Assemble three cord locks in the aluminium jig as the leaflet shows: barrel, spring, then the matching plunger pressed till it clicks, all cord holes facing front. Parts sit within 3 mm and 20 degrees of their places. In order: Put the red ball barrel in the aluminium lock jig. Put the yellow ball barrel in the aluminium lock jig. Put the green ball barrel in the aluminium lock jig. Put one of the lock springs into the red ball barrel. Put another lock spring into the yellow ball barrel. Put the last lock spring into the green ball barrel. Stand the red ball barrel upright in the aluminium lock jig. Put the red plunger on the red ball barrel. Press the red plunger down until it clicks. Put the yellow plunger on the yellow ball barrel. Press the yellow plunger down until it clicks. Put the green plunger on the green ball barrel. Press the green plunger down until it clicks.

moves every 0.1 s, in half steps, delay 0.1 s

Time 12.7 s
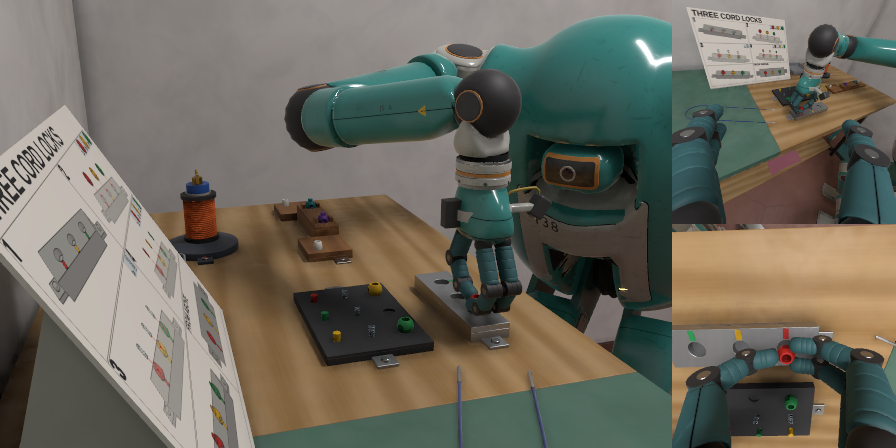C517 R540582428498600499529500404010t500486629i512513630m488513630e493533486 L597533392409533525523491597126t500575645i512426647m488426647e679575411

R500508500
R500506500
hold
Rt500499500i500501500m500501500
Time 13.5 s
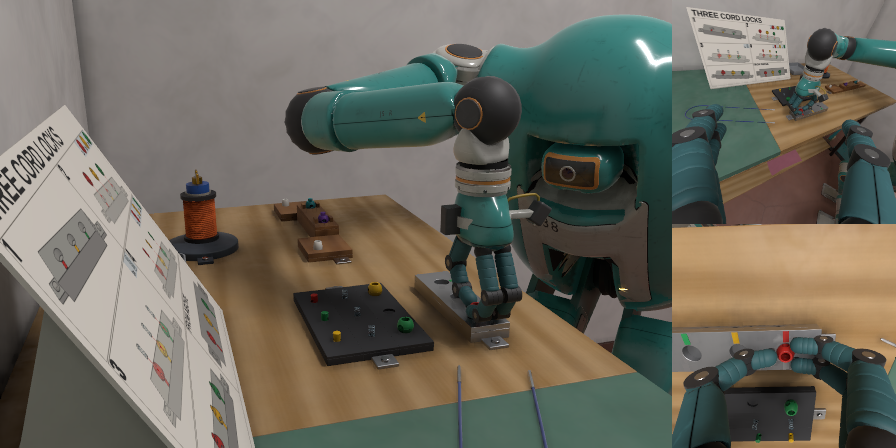C517 R540583428498600499529500404014t500484629i512515630m488514630e493534486 L597533392409533525523491597126t500575645i512426647m488426647e679575411

hold
R500496500
R500490500
R500484500m500501500
R498480501t500499501i500501501
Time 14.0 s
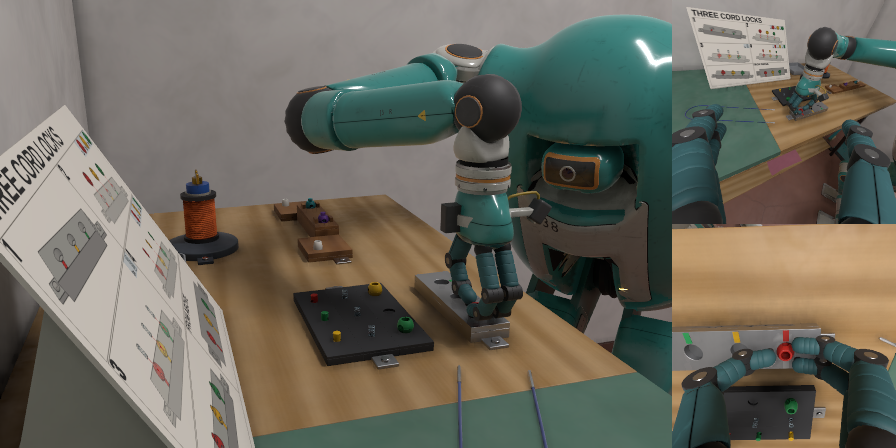C517 R540582428498600499529500404015t500483629i512516630m488515630e493534486 L597533392409533525523491597126t500575645i512426647m488426647e679575411

R490482506
R478488514499502498500
R458492528499504498500
R439492539500504500500m500501501
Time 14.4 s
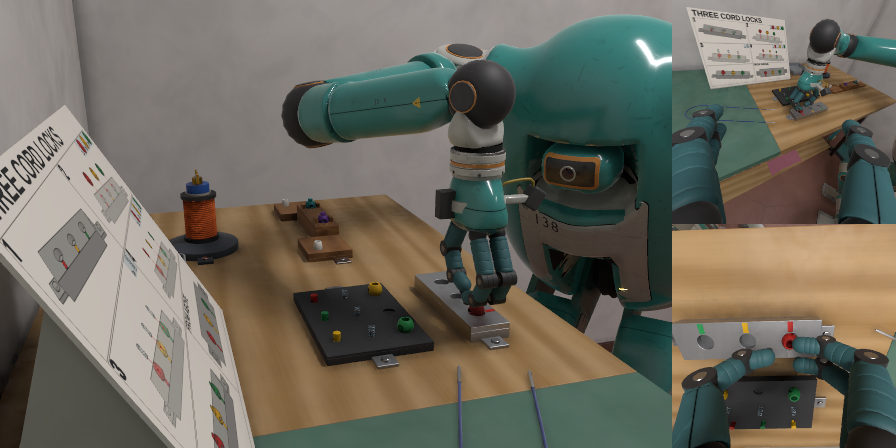C517 R538579429498600499529500404017t500482629i512516631m488516630e491532488 L597533392409533525523491597126t500575645i512426647m488426647e679575411

R427494547500504500500e451490569
R422496551500504500500
R425500551500504500500
R431504546
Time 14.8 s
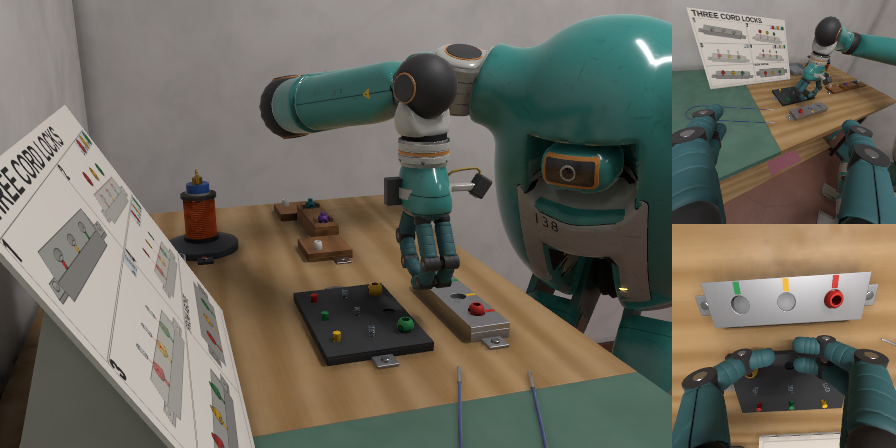C517 R525578438499600498526499403017t500482630i512516631m488517631e482531502 L597533392409533525523491597126t500575645i512426647m488426647e679575411

R449506533500502500500
R470508520
R487508509501502502500
R496506501
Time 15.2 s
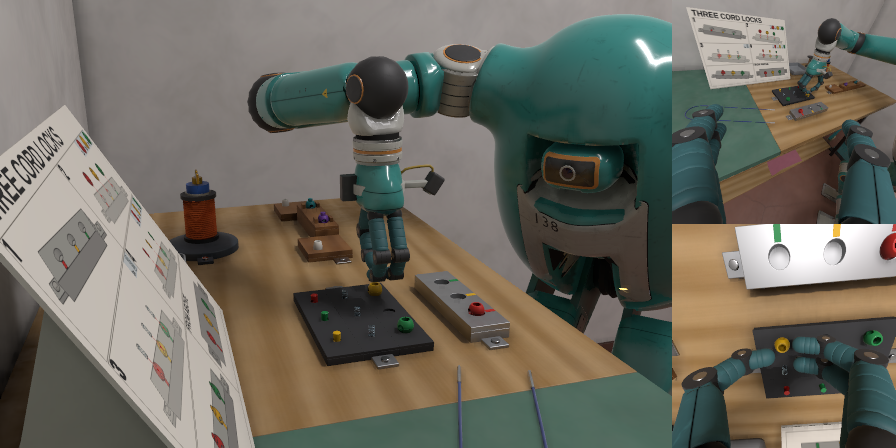C517 R511579447499600498524498403017t500482630i512516631m488517631e476531514 L597533392409533525523491597126t500575645i512426647m488426647e679575411

hold
hold
hold
R500506500502500499500
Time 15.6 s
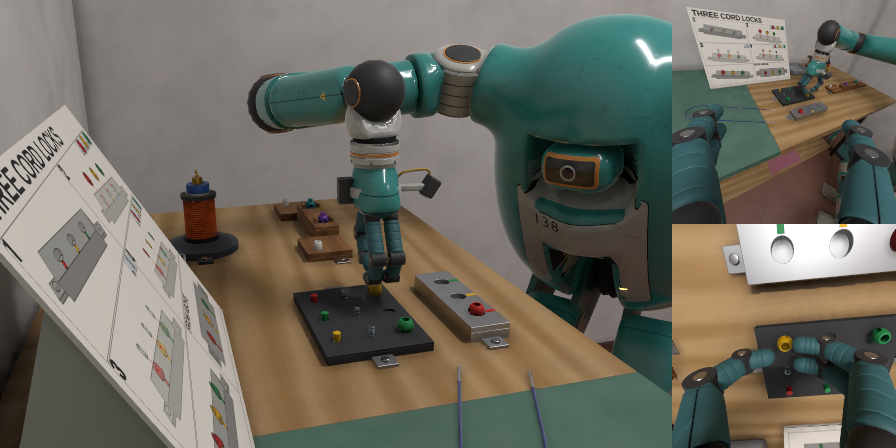C517 R511580448498600499523499403017t500482630i512516631m488517631e476531514 L597533392409533525523491597126t500575645i512426647m488426647e679575411

R500512500
R500518500502500499500
R500520500
R500518500
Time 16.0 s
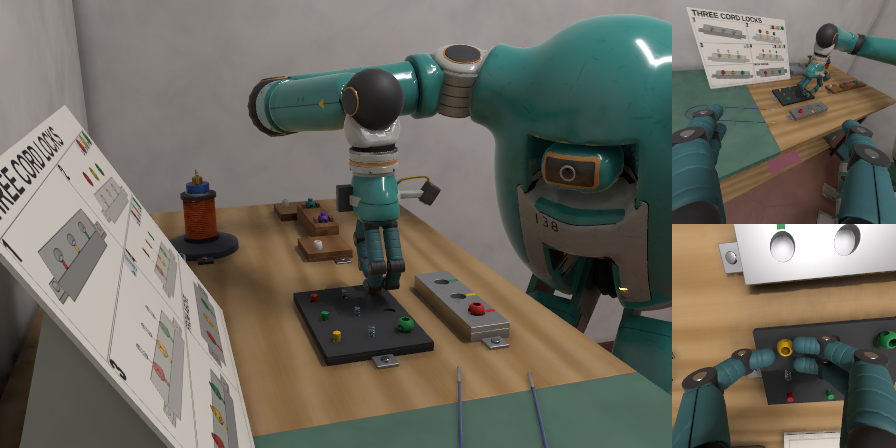C517 R511582448499600500523500403017t500482630i512516631m488517631e476532514 L597533392409533525523491597126t500575645i512426647m488426647e679575411

R500514500
R500508500
R498504501
R498502501
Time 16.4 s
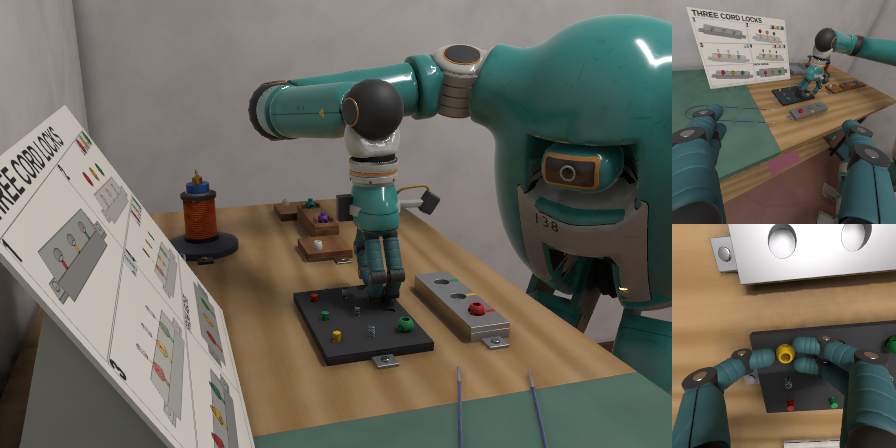C517 R511585448499600500523500403017t500482630i512516631m488517631e476534514 L597533392409533525523491597126t500575645i512426647m488426647e679575411

R500502500t500505500i500495500m500495500
hold
Rt500501500i500499500m500499500
Rt500501499i500499499m500499499
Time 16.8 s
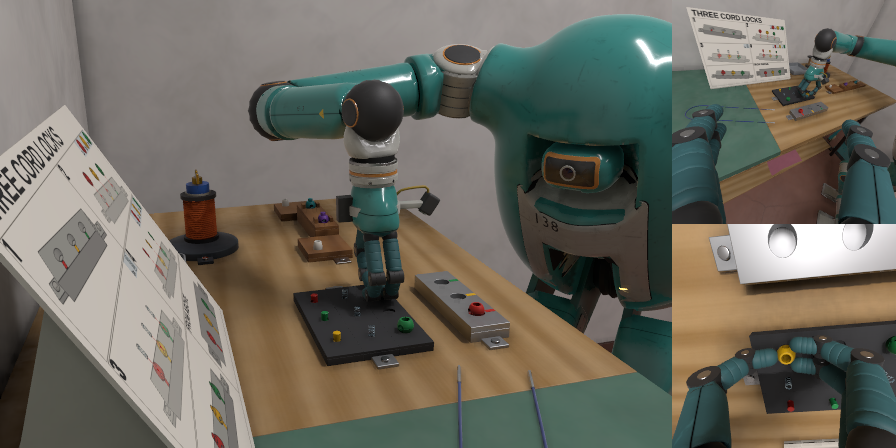C517 R511585448499600499523500403011t500486630i512513631m488513631e476534514 L597533392409533525523491597126t500575645i512426647m488426647e679575411

hold
Rt500502499i500498499
hold
Rm500499500
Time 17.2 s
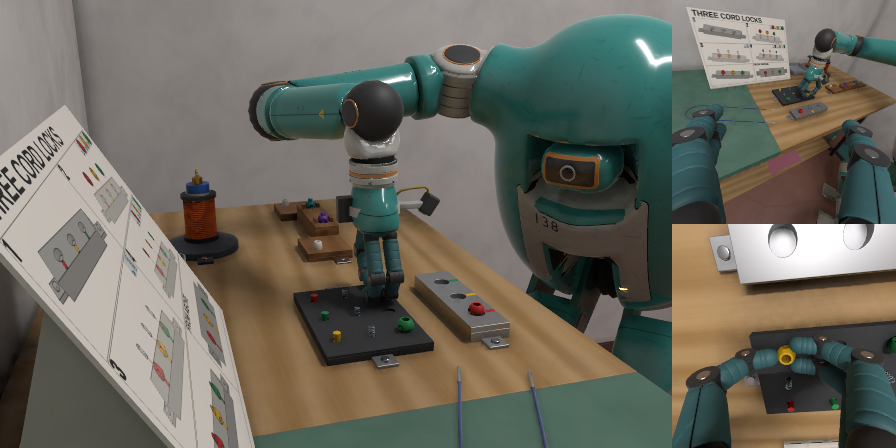C517 R511585448499600500523500403011t500486629i512513630m488514630e476534514 L597533392409533525523491597126t500575645i512426647m488426647e679575411

hold
R500496500
R500492500
R500480500
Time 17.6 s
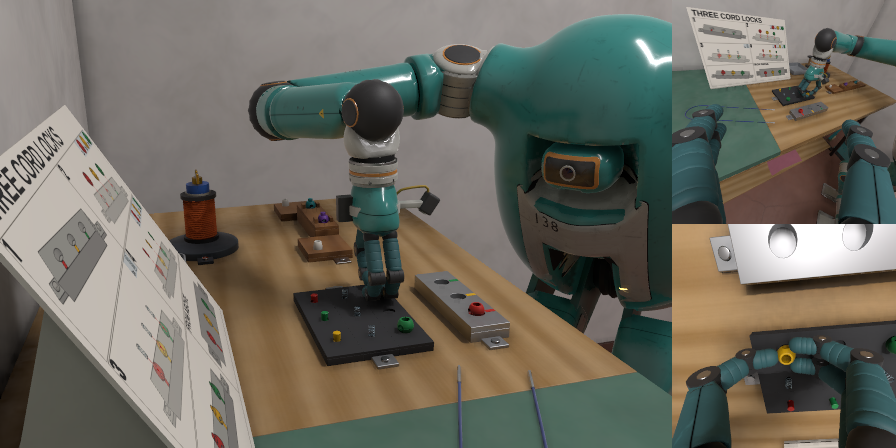C517 R511585448499600500523500403010t500486629i512513630m488513630e476534514 L597533392409533525523491597126t500575645i512426647m488426647e679575411

R500466500
R507466499
R522478495
R543488489500498500500
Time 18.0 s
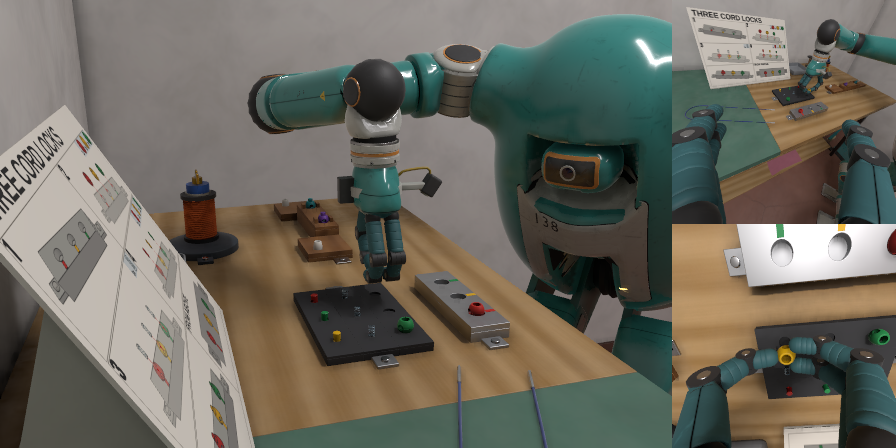C517 R512579448499600499523500403010t500486629i512513630m488513630e476531514 L597533392409533525523491597126t500575645i512426647m488426647e679575411

R565492481500496500500e521494450
R581496478
R585500477500496500500
R572506480
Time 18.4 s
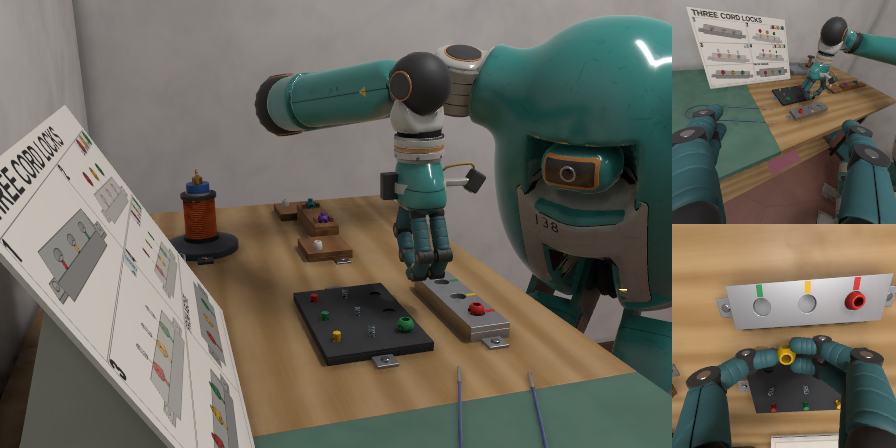C517 R527577443499600499525500403010t500486629i512513630m488513630e480531504 L597533392409533525523491597126t500575645i512426647m488426647e679575411

R552514487500498500500
R530518492m500499499
R513516497
R502510499i500499500
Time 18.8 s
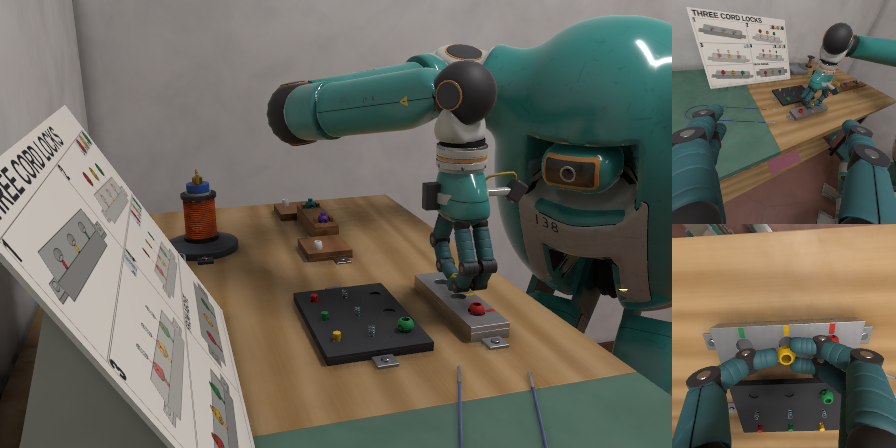C517 R536580441498600499527500404010t500486629i512513630m488513630e486533495 L597533392409533525523491597126t500575645i512426647m488426647e679575411

hold
hold
hold
R500504500
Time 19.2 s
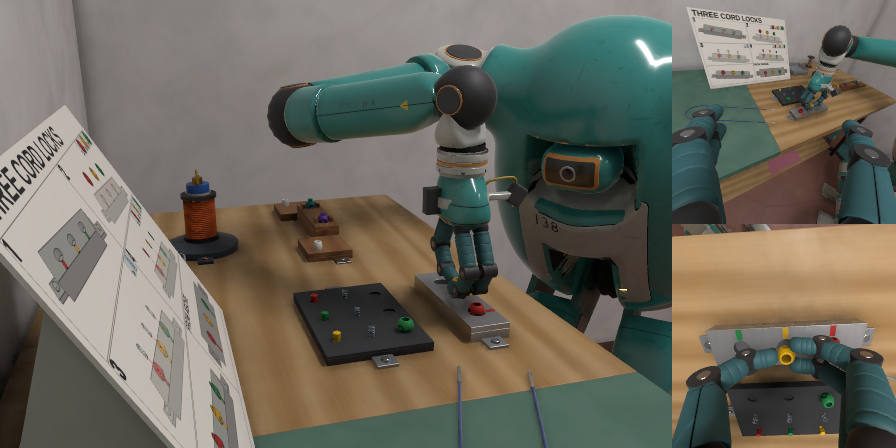C517 R536581441499600499527500404010t500486629i512513631m488513630e486534495 L597533392409533525523491597126t500575645i512426647m488426647e679575411

R500506500
R500508500
R500508500
R500508500
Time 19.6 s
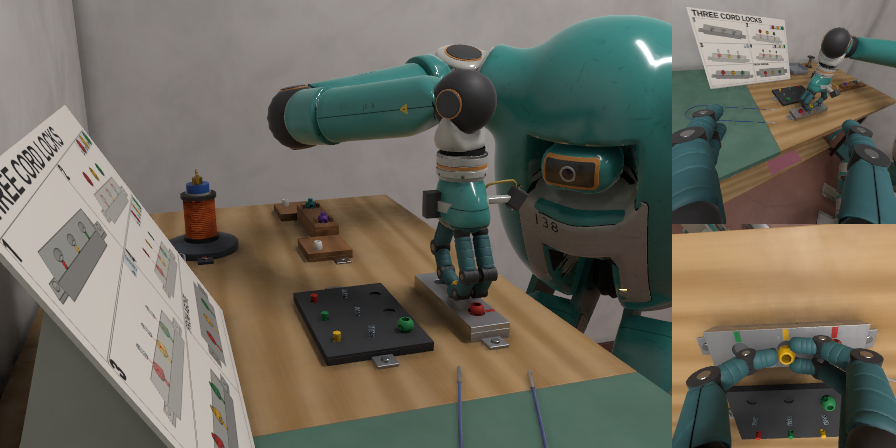C517 R536582441499600499527500404010t500486629i512513631m488513630e486534495 L597533392409533525523491597126t500575645i512426647m488426647e679575411

R500506500
hold
Rt500499500i500501500m500501500
Rt500497500i500503500m500502500
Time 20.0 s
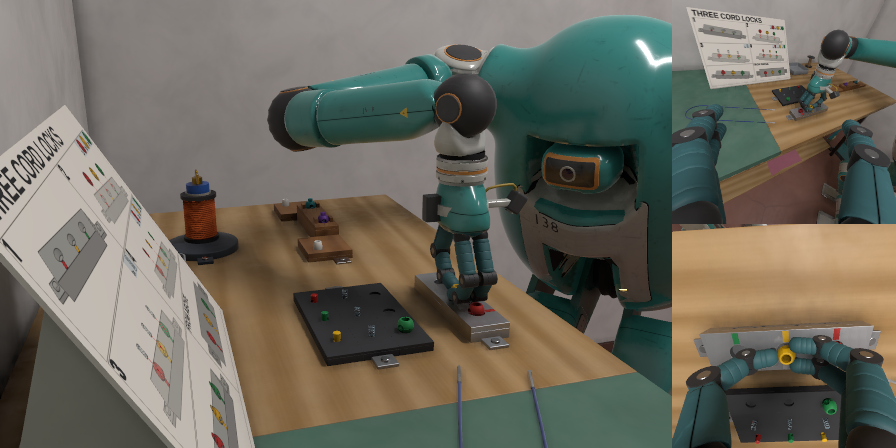C517 R536583441499600499527499404010t500486629i512513630m488513630e486535496 L597533392409533525523491597126t500575645i512426647m488426647e679575411

Rm500503500
hold
Rm500501500
Rt500499500i500502501
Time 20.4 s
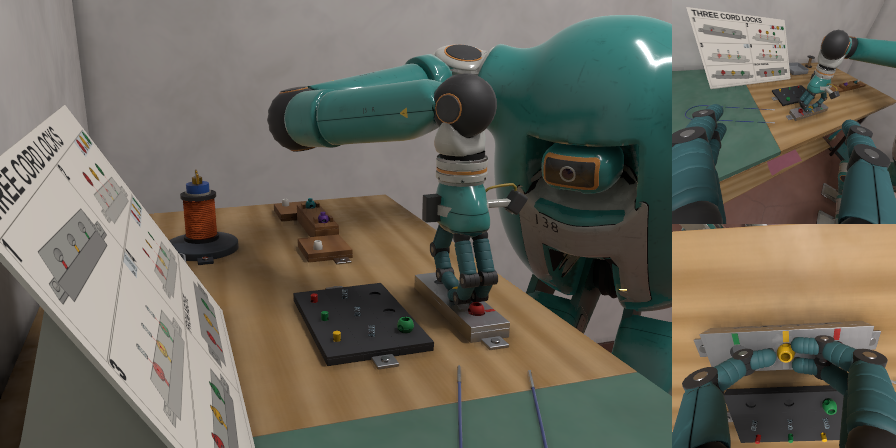C517 R536583441499600499527500404015t500483629i512515630m488515630e486535496 L597533392409533525523491597126t500575645i512426647m488426647e679575411

hold
hold
R500496500
R500490500
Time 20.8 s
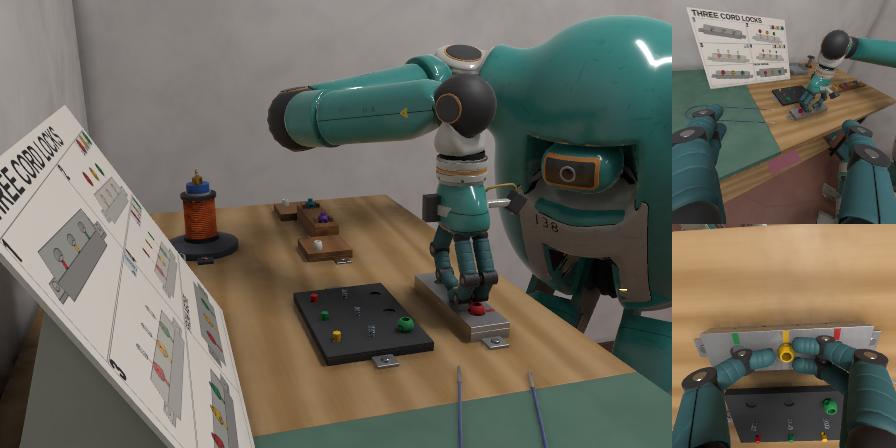C517 R536583441499600499527500404016t500483629i512516630m488516630e486535496 L597533392409533525523491597126t500575645i512426647m488426647e679575411

R500484500
R499480498500498500500m500501501
R493484492500492500500
R487488485500486500500
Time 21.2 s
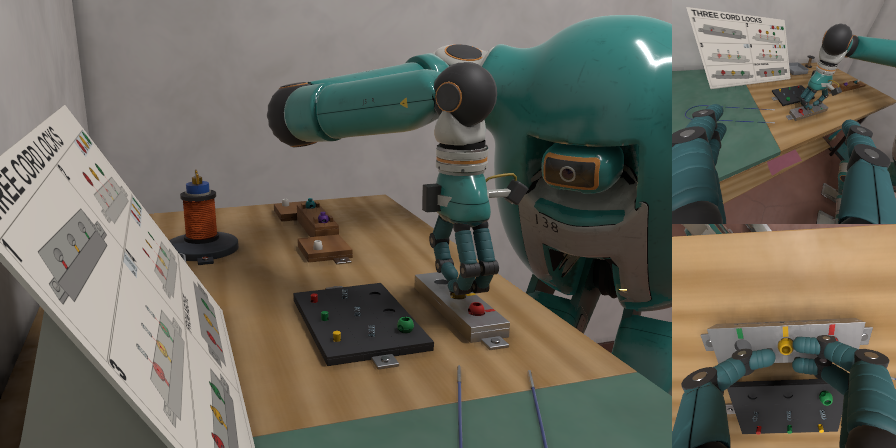C517 R536580440499600499528499404017t500483629i512517631m488516630e486533495 L597533392409533525523491597126t500575645i512426647m488426647e679575411

R475492471500478500500t500499501
R463494458500470500500
R454496450500468500500
R451496447498468501500
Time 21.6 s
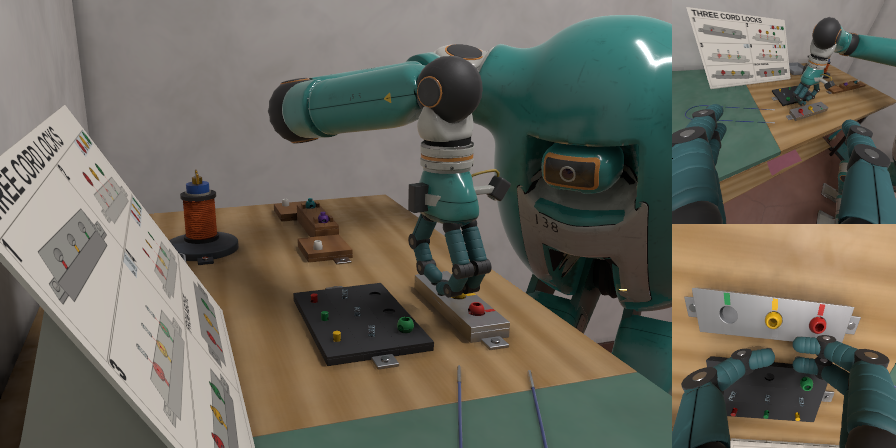C517 R530578433499600499545500411018t500482630i512517631m488516631e487532494 L597533392409533525523491597126t500575645i512426647m488426647e679575411

R453500448498468501500
R458504454500468500500
R470506465500474500500e509492489
R480508477498480501500
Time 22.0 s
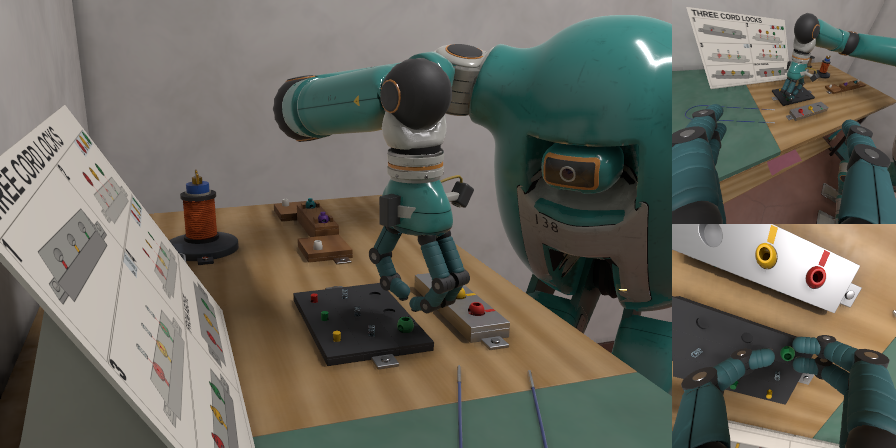C517 R521578424499600500562501422018t500482630i512517631m488516631e489531491 L597533392409533525523491597126t500575645i512426647m488426647e679575411

R489506491
R499506498
R500502500
hold
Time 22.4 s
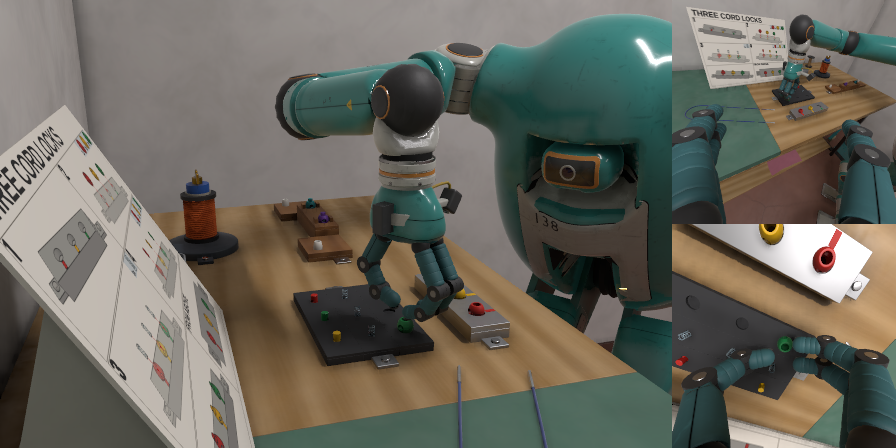C517 R518579421498600499569501428018t500482630i512517631m488516631e490530490 L597533392409533525523491597126t500575645i512426647m488426647e679575411

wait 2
R498506501
R498512501
R498518501
R500518500
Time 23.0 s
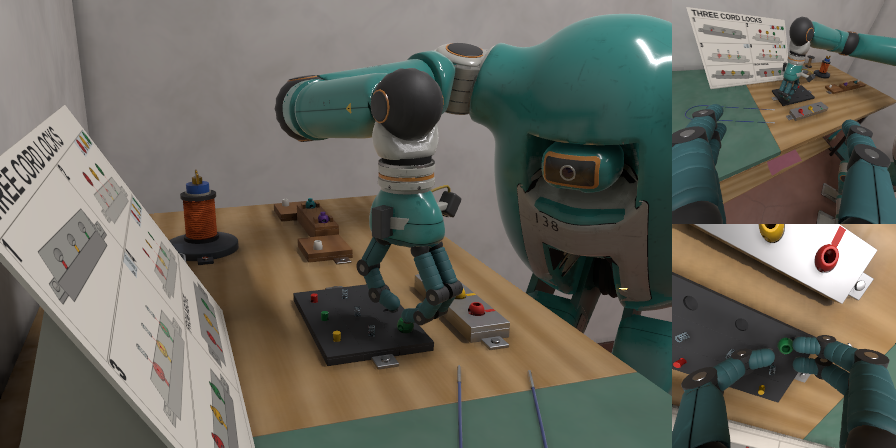C517 R518581421498600499569501428018t500482630i512517631m488516631e489531490 L597533392409533525523491597126t500575645i512426647m488426647e679575411

R500516500
R499514498
R500510500
R500506500
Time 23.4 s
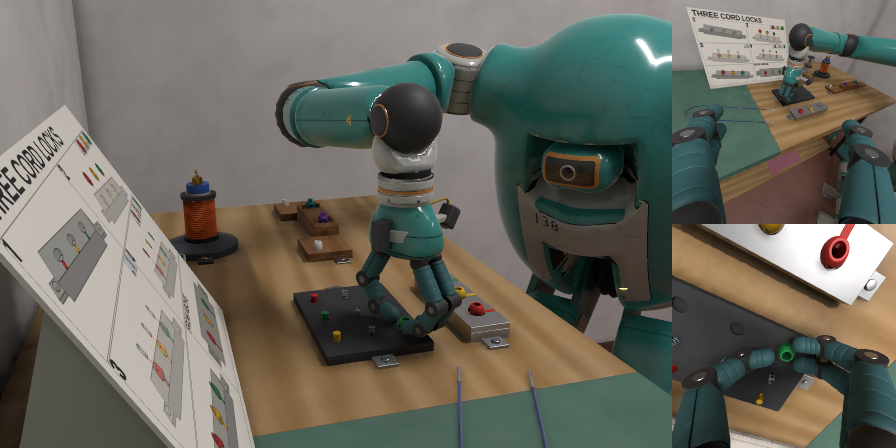C517 R518584421498600499569501428018t500482630i512517631m488516631e489533491 L597533392409533525523491597126t500575645i512426647m488426647e679575411

hold
hold
Rt500505500i500495500m500496500
Rm500495500
Rt500502500i500498500m500498500
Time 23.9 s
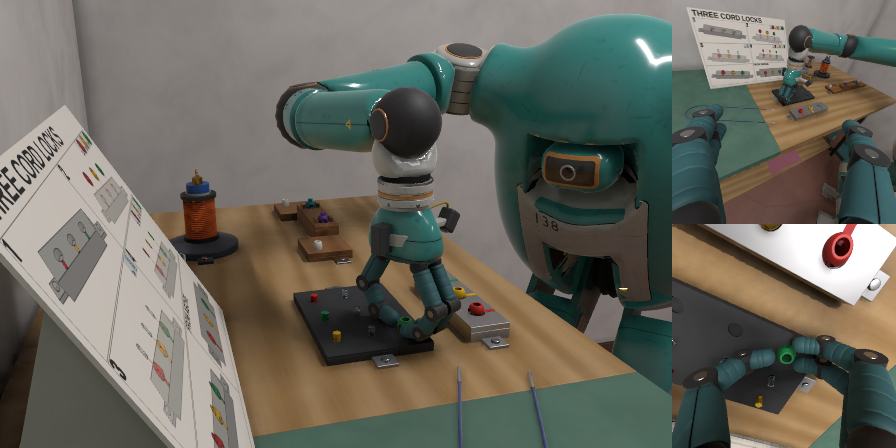C517 R518585421498600499569501428014t500484630i512515631m488515631e489533491 L597533392409533525523491597126t500575645i512426647m488426647e679575411

Rt500501499i500499499m500499499
hold
Rt500502499i500498499m500499499
hold
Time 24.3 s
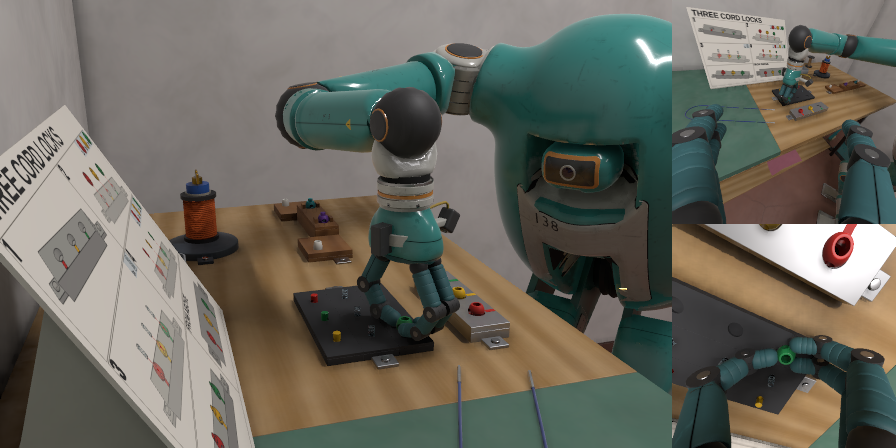C517 R518585421498600499569501428011t500485629i512513630m488513630e489533491 L597533392409533525523491597126t500575645i512426647m488426647e679575411

Ri500499500
hold
Ri500499500m500498500
R500494500
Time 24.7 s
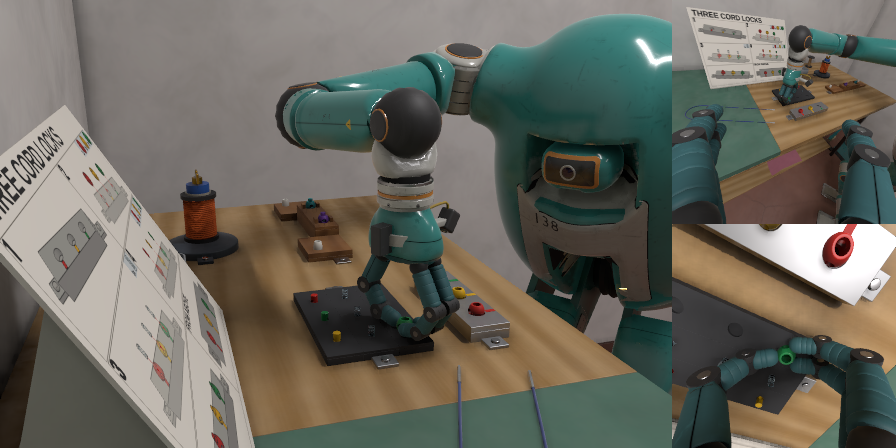C517 R518585421498600499569501428010t500486629i512513631m488513630e489533491 L597533392409533525523491597126t500575645i512426647m488426647e679575411

R500486500
R500474500i500498499
R501466502
R505472512500508500500t500502499
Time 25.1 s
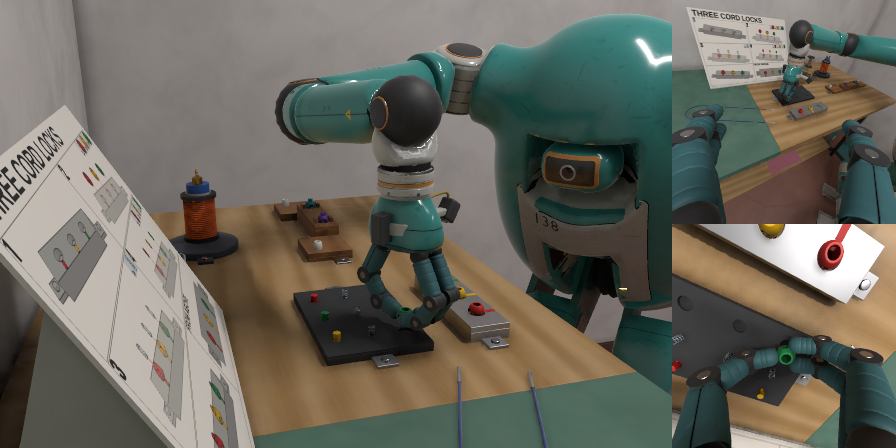C517 R518581421498600499569501428010t500486629i512513631m488512631e489532491 L597533392409533525523491597126t500575645i512426647m488426647e679575411

R511484525500516500500
R521492548500524500500
R532492568500530500500
R537494579502534499500e473498539
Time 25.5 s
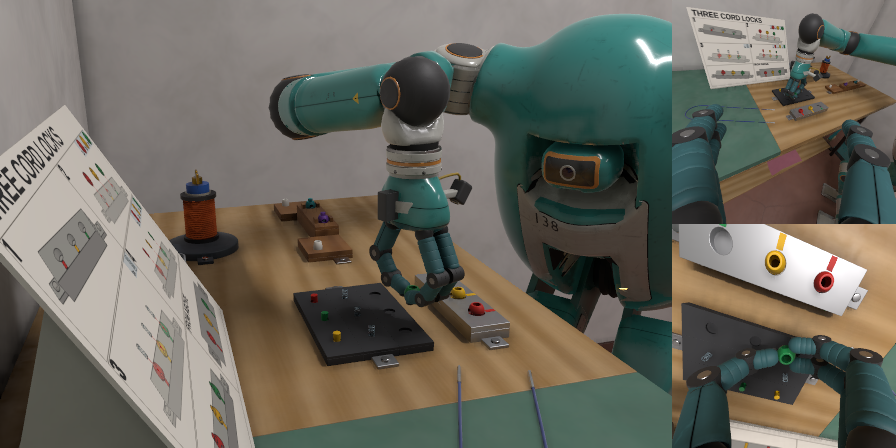C517 R521578429498600499558500419009t500486629i512513630m488512631e487530494 L597533392409533525523491597126t500575645i512426647m488426647e679575411

R538498584502534499500
R538504584502534499500
R534508576502532499500
R526514557502528499500
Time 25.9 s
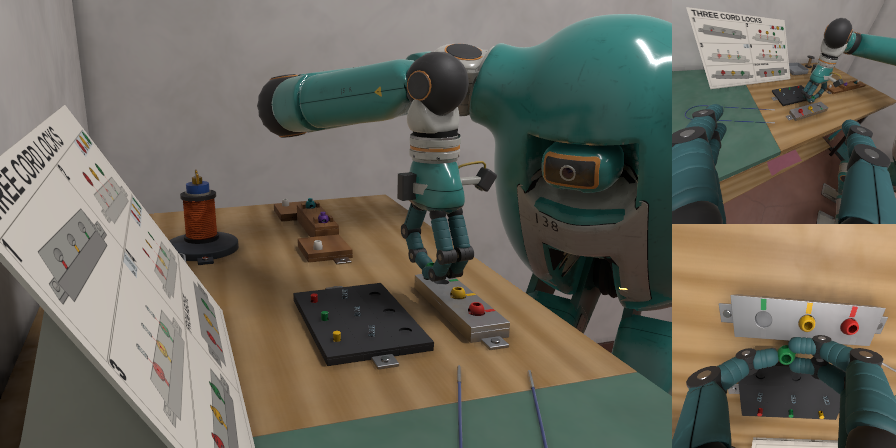C517 R530578446498600498536499407009t500486629i512513630m488512631e482531502 L597533392409533525523491597126t500575645i512426647m488426647e679575411

R517516535503520500500
R509516516503510500500
R503510503
R500506500
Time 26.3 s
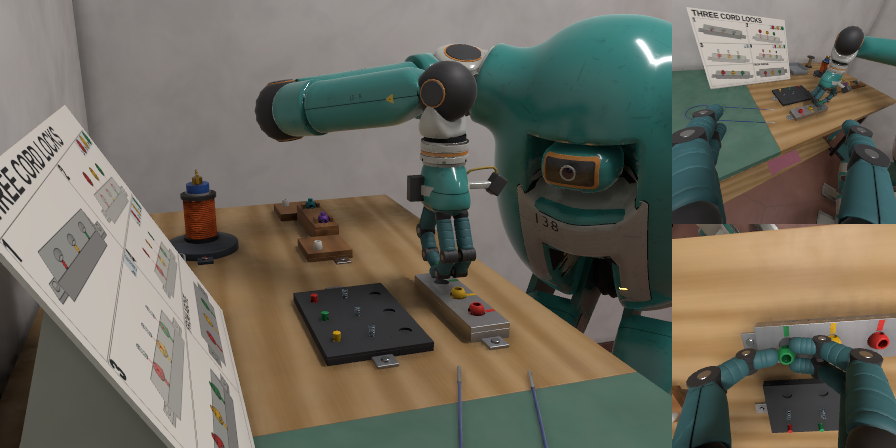C517 R533581453498600499525500403009t500486629i512513630m488512631e480533505 L597533392409533525523491597126t500575645i512426647m488426647e679575411

hold
hold
Rt500501500i500499500m500498499
hold
R502502499
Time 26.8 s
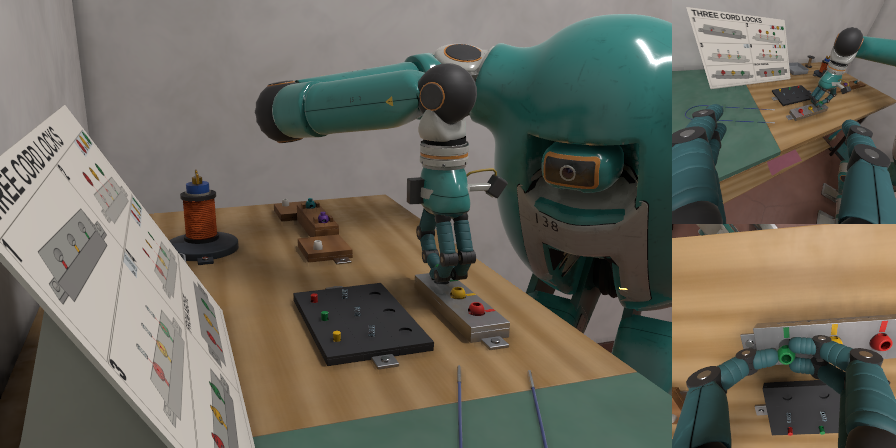C517 R533581453498600500525500403009t500486629i512513630m488512631e480533505 L597533392409533525523491597126t500575645i512426647m488426647e679575411

R503504497499502498500
R502508499
R500510500
R500508500
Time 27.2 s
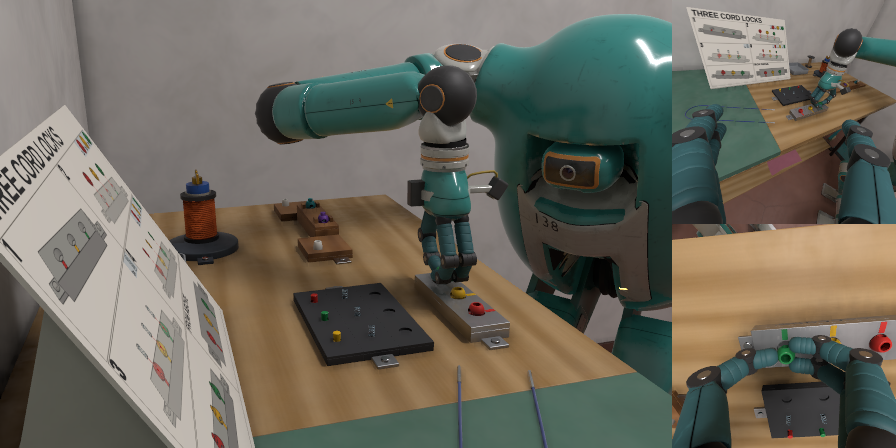C517 R533582453499600499524499403010t500486630i512513631m488512630e480534505 L597533392409533525523491597126t500575645i512426647m488426647e679575411

R502504499
Rt500501500m500499500
Rt500499500i500501500m500501500
Rt500497500i500503500m500502500
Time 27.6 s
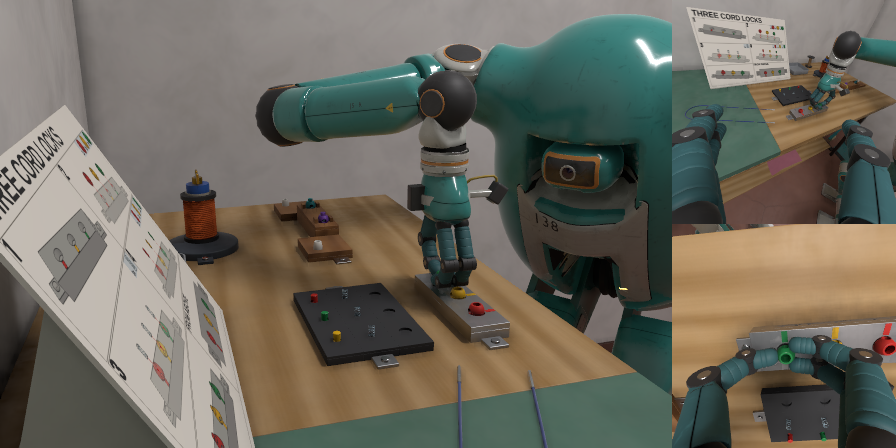C517 R533583452499600499524499403010t500486630i512513631m488512630e480535505 L597533392409533525523491597126t500575645i512426647m488426647e679575411

Rt500496500i500504500m500504500
hold
hold
hold
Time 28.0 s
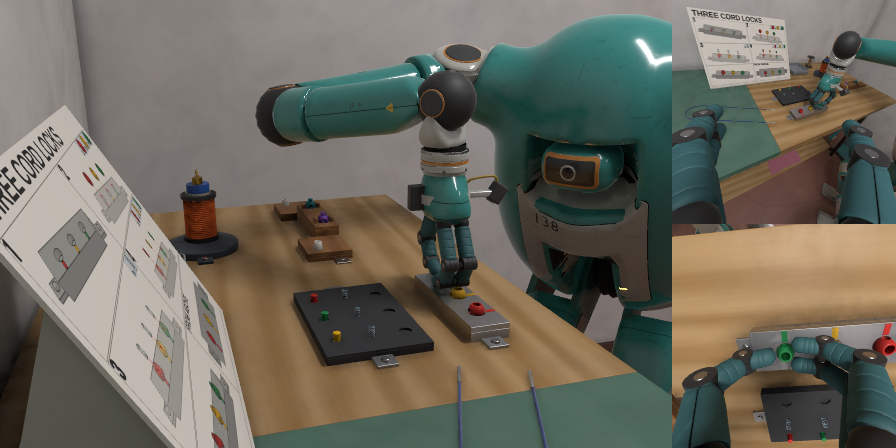C517 R533583452499600499524499403016t500483630i512516631m488515631e480535505 L597533392409533525523491597126t500575645i512426647m488426647e679575411

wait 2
R500496500
R500490500
R498484501
R497482500t500502500i500499500
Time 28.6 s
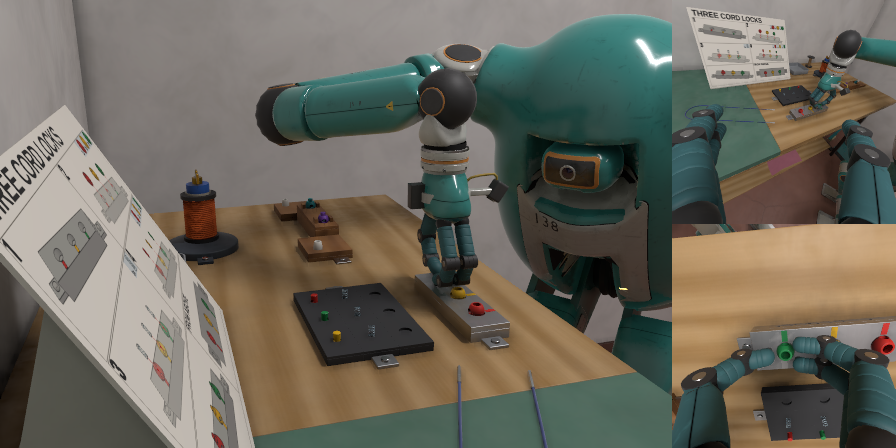C517 R533582452499600499524499403018t500482630i512517631m488516631e480534505 L597533392409533525523491597126t500575645i512426647m488426647e679575411

R493486492t500503499i500498499m500498499
R486490481500498500500t500501500i500499500m500499500
R475492461t500501500i500499500
R463494445
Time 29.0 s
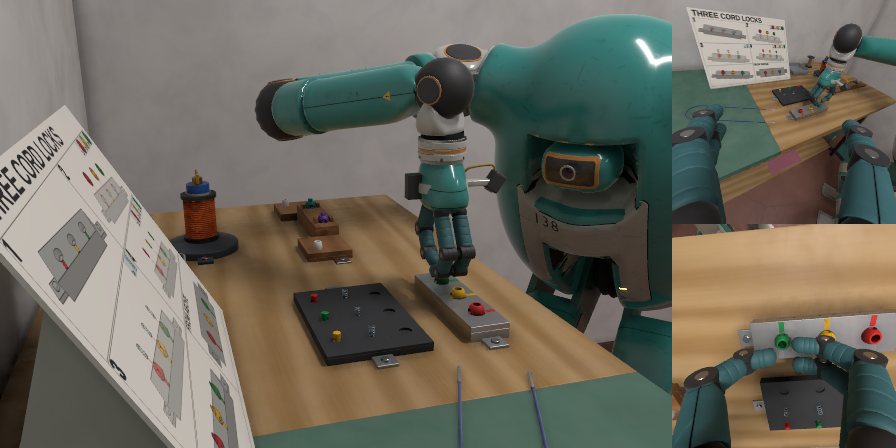C517 R532579451499600499525499403015t500484629i512515630m488515630e480532505 L597533392409533525523491597126t500575645i512426647m488426647e679575411

R451496431
R443496422498498501500
R442498418
R444500419498498501500e521486463
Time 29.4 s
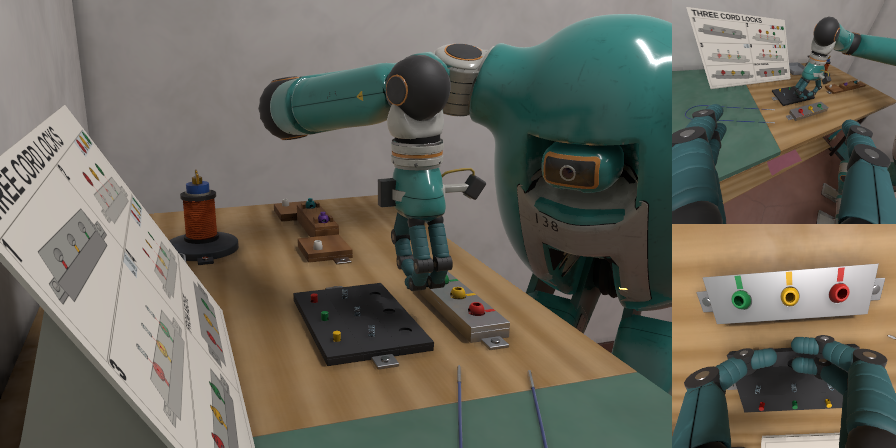C517 R523578439499600499525500403014t500484629i512515631m488515631e483531500 L597533392409533525523491597126t500575645i512426647m488426647e679575411

R450504427
R456506437498498501500
R469508455
R479510473
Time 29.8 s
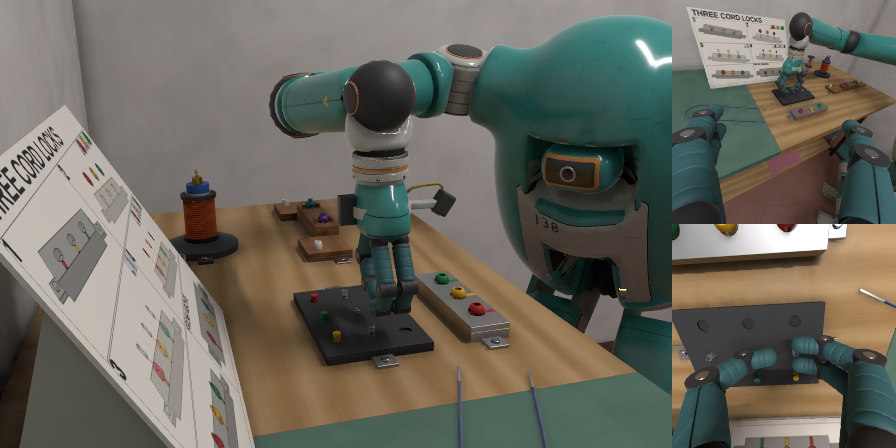C517 R510579421499600500527500404014t500484629i512515631m488515631e488530492 L597533392409533525523491597126t500575645i512426647m488426647e679575411

R491508487
R497506497
hold
hold
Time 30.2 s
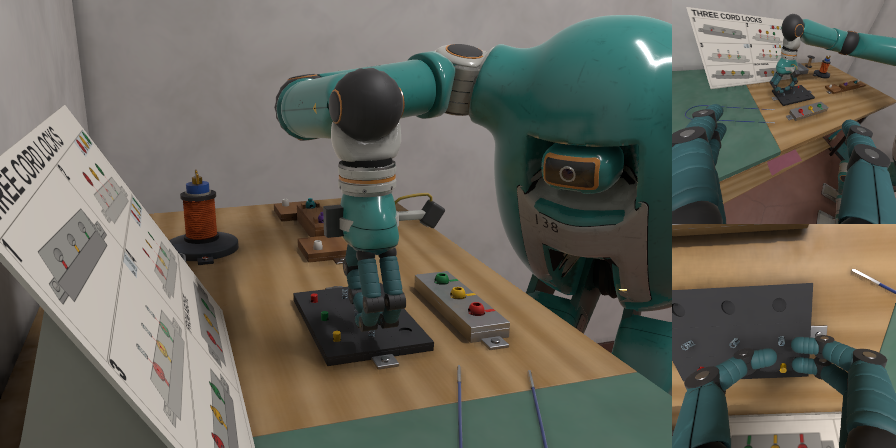C517 R508580417498600499527500404014t500484629i512515631m488515631e489530490 L597533392409533525523491597126t500575645i512426647m488426647e679575411

R500500500
hold
R500502500
R498506501
R497512503
R496514501
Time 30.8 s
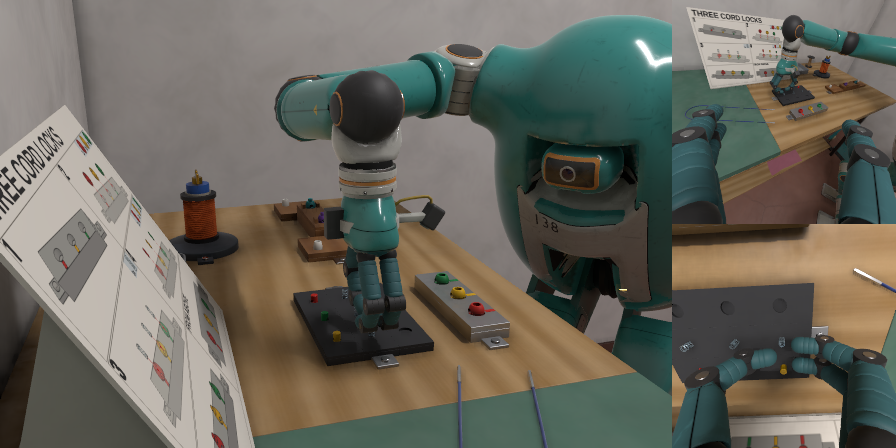C517 R508581418498600499527500404014t500484629i512515631m488515631e489531490 L597533392409533525523491597126t500575645i512426647m488426647e679575411

R497514500
R500514500
R500512500
R500510500
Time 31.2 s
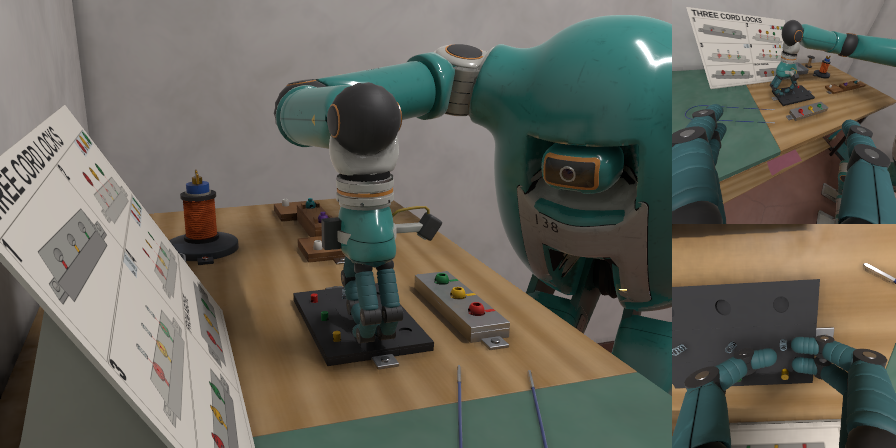C517 R507584418498600499527500404014t500484629i512515631m488515631e489532491 L597533392409533525523491597126t500575645i512426647m488426647e679575411

hold
hold
Rt500503500i500496500m500496500
R500502500t500504500i500495500m500495500
Rt500504500i500495500m500495500
